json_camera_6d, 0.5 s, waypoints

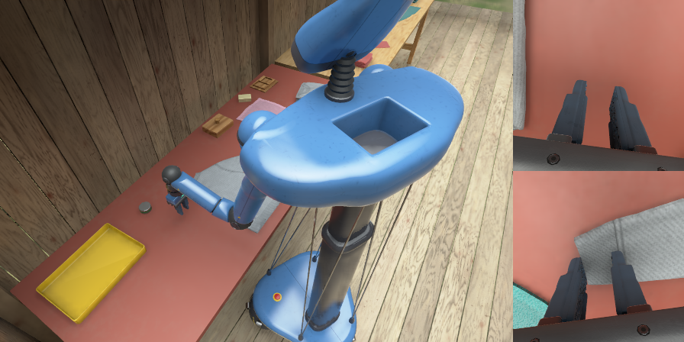R 172 -127 1792, 3 69 73, -96 23 -18, 28. L -325 168 1456, 4 69 73, -54 63 -56, 27. Base. Camera 2055, -3 -69 -73
{"right": {"position": [0.172, -0.127, 1.792], "rotation": [0.285, 0.690, -0.665, -0.958, 0.226, -0.176], "gripper": 0.028}, "left": {"position": [-0.325, 0.168, 1.456], "rotation": [0.840, 0.372, -0.394, -0.541, 0.626, -0.562], "gripper": 0.027}, "base": [0.000, 0.000, 0.000]}

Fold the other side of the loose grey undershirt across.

{"right": {"position": [0.172, -0.115, 1.804], "rotation": [0.285, 0.691, -0.664, -0.958, 0.225, -0.176], "gripper": 0.028}, "left": {"position": [-0.325, 0.167, 1.456], "rotation": [0.840, 0.372, -0.394, -0.541, 0.626, -0.562], "gripper": 0.027}, "base": [0.000, 0.000, 0.000]}
